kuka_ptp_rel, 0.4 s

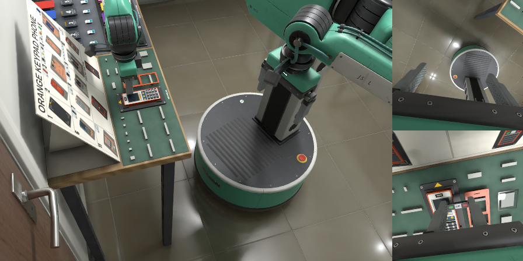R joints 91 35 -106 102 -92 75 -93, 570 -147 42, 0 -1 -100, -35 -94 1, 37. L joints 105 65 -84 133 108 -100 70, 398 269 252, 0 0 -100, 0 -100 0, 110. Torso joints 586. Base. Camera 929 568 893, -40 -43 -81, -79 61 7

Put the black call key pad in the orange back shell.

R: PTP_REL {A1 -1.02, A2 -3.68, A3 0.23, A4 1.77, A5 -1.36, A6 -0.10, A7 5.74}
R: GRIP(35.3)
